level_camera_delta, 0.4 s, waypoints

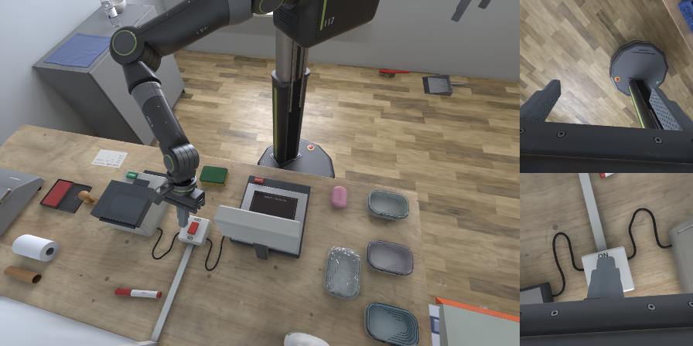R -258 650 242, -20 88 -44, -92 -1 40, 0. L 590 381 769, 0 100 0, -86 0 -51, 110. Camera 771, -5 85 52, 100 6 0

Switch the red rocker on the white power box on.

R501538494499500500500 L501500499
